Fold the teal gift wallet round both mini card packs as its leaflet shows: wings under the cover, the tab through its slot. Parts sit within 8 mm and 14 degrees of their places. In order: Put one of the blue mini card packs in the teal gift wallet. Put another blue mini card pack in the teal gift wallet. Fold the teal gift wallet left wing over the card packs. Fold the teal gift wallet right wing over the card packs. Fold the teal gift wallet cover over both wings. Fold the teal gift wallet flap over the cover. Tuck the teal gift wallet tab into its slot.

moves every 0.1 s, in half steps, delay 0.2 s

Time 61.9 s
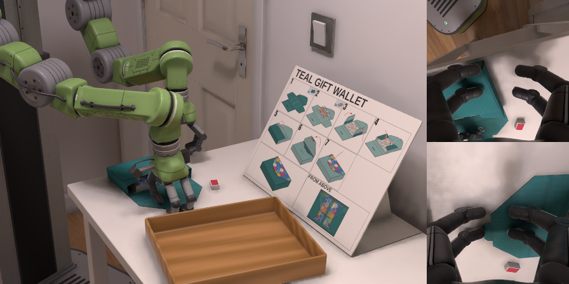C524 R480684579505599509446495584029t518477631i518523630m482522631r482472633e408618607 L480677637499600499597501524044t518530631i518469631m482470630r482530631e432634695

R496502509504498499500t500505498i500492497m500492497r500512495
Rt500499501i500502501m500502501r500507498
Rr500509497
Rr500510497 Lm500488505
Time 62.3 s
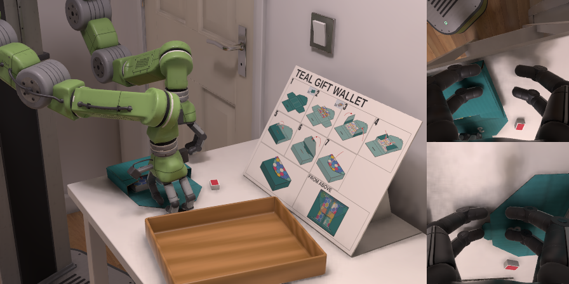C524 R480684579507599511446495584020t518481629i518517628m482517628r482471632e407619607 L480677637499600499597501524044t518530631i518469631m482470630r482530631e432634695

Rr500512496
Ri500502501r500513495 Li500501502
Rr500514495
Ri500502501r500515494
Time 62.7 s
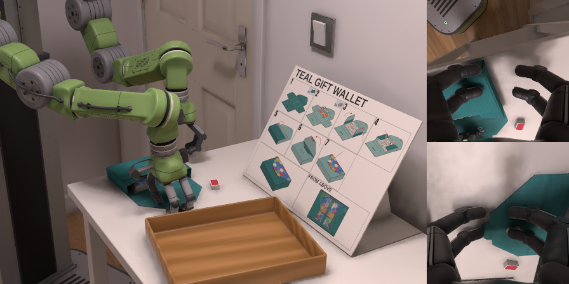C524 R480684579507599511446495584028t518477631i518521630m482522631r482471633e407619607 L480677637499600499597501524044t518530631i518469631m482470630r482530631e432634695

R494502508501500498500r500516494
R493502510503500497500r500517493
R493502510505500496500r500518493
R495502510505500496500r500519492
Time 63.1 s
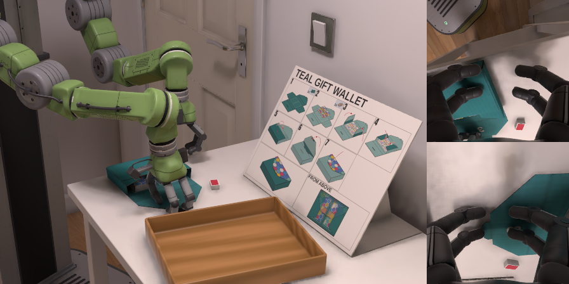C524 R479683579508599511447495584030t518477631i518523631m482522631r482471632e406619607 L480677637499600499597501524044t518530631i518469631m482470630r482530631e432634695

Ri500499500r500519492
Rr500519492
Rr500512495
R501502502500498500500r500505498
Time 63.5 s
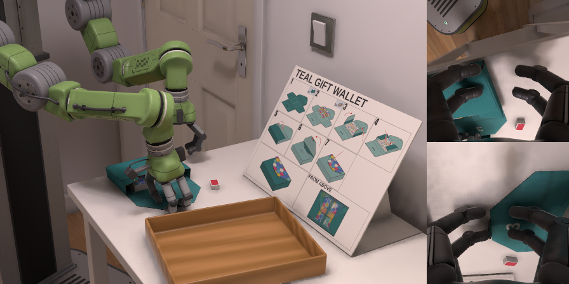C524 R479683580510599513447495585030t518477631i518523631m482522631r482484627e404620607 L480677637499600499597501524044t518530631i518470631m482470630r482530631e432634695

R500502500r500499502 Li500502502
Rr500496504
R496500499501502498500r500493505 Li500502502
R491498498505504494500r500491506 Li500502501
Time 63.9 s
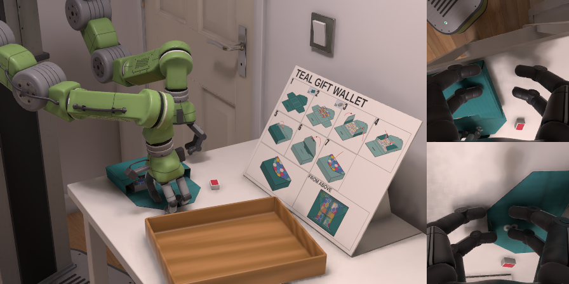C524 R479683581510599513446494584029t518477631i518522631m482522631r482491624e404620608 L480677637499600499597501524044t518530631i518470631m482470630r482530631e432634694

R489498499503504495500r500489506
R492496500500502500500r500489505
R493496504496500507500r500489504 Lm500489506
R496496507492500515500r500492503
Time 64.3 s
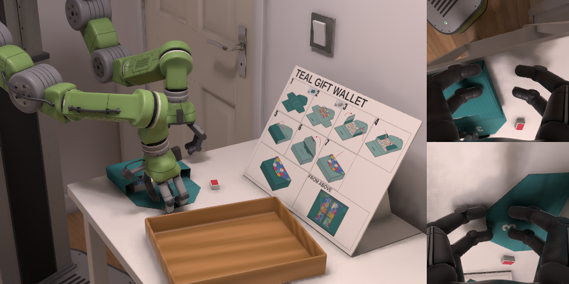C524 R478683581513598514448495585029t518477631i518522631m482522631r482484628e402622608 L480677637499600499597501524044t518530631i518470631m482470630r482530631e432634694

R495498510491500519500r500495501
R493500512491498519500r500498500
R493502510493498519500
R495504510495498518500r500503499
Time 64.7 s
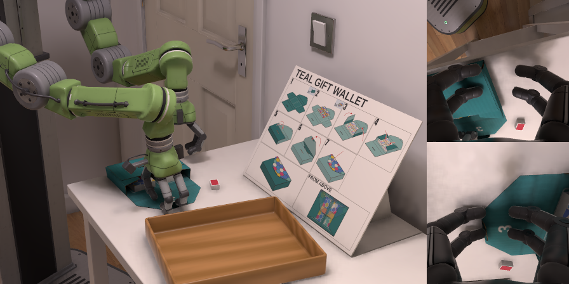C524 R476682582503600509448494585029t518477631i518522631m482522631r482473632e404620609 L480677637499600499597501524044t518530631i518470631m482470630r482530631e432634694

R496506507498500515500r500505499
R497506505501500510500r500505499
R499504502r500504499
R498504501501498502500r500504500
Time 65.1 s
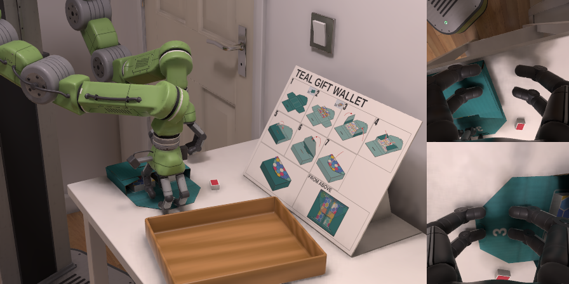C524 R475683584492599506449491585029t518477631i518522631m482522631r482474631e409617610 L480677637499600498597501524044t518530631i518470631m482470630r482530631e432634694

R501498496499500498500r500503500
R505490488498500492500
R511488480497500488500
R516492475495500489500 Li500503501
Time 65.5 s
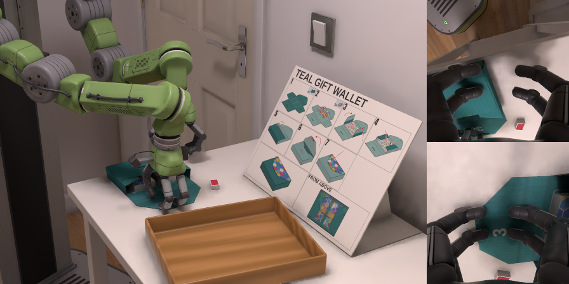C524 R475683583492599506449491585029t518477631i518522631m482522631r482479630e410616609 L480677637499600498597501524044t518530631i518470631m482470630r482530631e432634694

R517502472493500491500
R516514475492500494500r500499501
R510516483494500495500r500498500
hold
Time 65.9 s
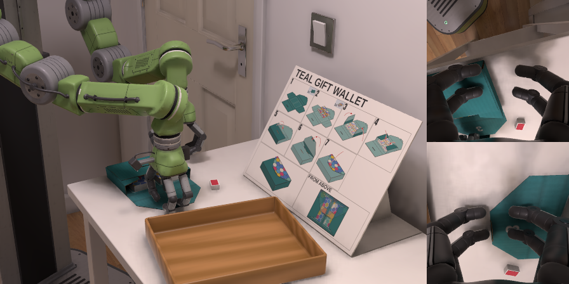C524 R478682578499600502448497585029t518477631i518522631m482522631r482479630e409617608 L480677637499600498597501524044t518530631i518470631m482470630r482530631e432634694

hold
R500500500
hold
hold
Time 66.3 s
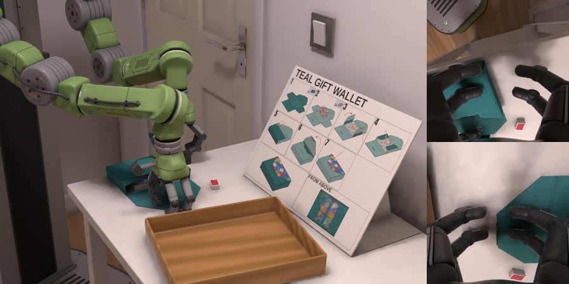C524 R479684576500600501448500585029t518477631i518522631m482522631r482478630e409617608 L480677637499600498597501524044t518530631i518470631m482470630r482530631e432634694

R499502498498502501500t500505500i500496500m500496500r500505500
R499502496t500503499i500496499m500497499r500503499
Rt500502500i500498500m500498500r500502500 Li500502500
Rt500503500i500495500m500495500r500505500
Ri500495500
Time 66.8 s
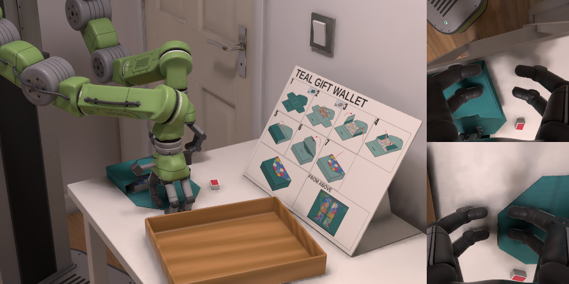C524 R479684576500600500449500586024t518480631i518520631m482520631r482480630e409617608 L480677637499600498597501524044t518530631i518470631m482470630r482530631e432634694

Rt500504500i500495500m500495500
Rt500504500i500495500m500495500r500505500
Ri500495500m500495500r500505500
Rt500503500i500495500m500495500
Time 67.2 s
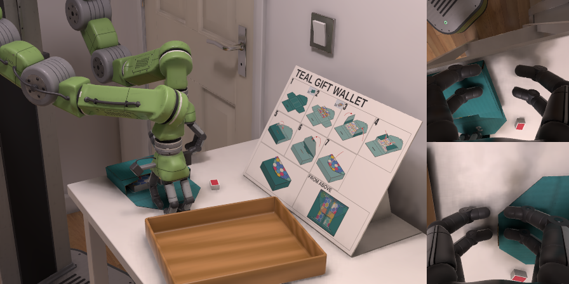C524 R479684576500600500449500586016t518483631i518515631m482515631r482484630e409617608 L480677637499600498597501524044t518530631i518470630m482470630r482530631e432634694

Rt500504500i500495500m500495500r500505500
Rt500504500i500495500m500495500r500505500
Rt500504500i500495500m500495500r500505500
Rt500504500i500496500m500495500r500505500
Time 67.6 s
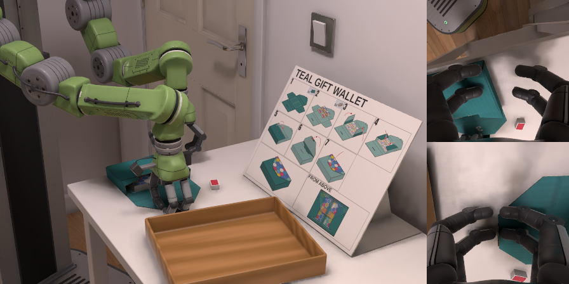C524 R479684576500600500449500586007t518487631i518510631m482510631r482489630e409617608 L480677637499600498597501524044t518530631i518470630m482470630r482530631e432634695

R500498500t500505500m500500499r500499500
R498490501495500497500t500505500r500499500
R499480502490500495500t500501499i500497498m500496498r500503498
R497468505485500490500t500500498i500496497m500495498r500505498 Li500503501
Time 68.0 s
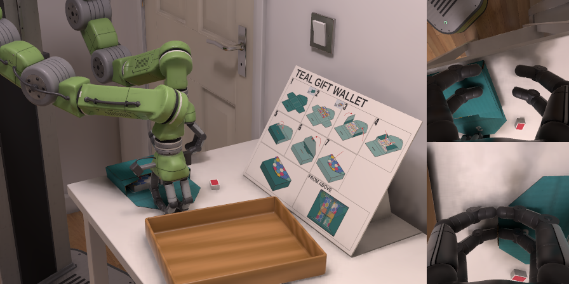C524 R479684576500600500449500586000t518492631i518506631m482507632r482492631e409617608 L480677637499600498597501524044t518530631i518470630m482470630r482530631e432634695

R495460510482500489500t500501498i500494497m500494498r500506498
R490452515475500486500t500502498i500495498
R486444523470500484500
R482444530470500484500
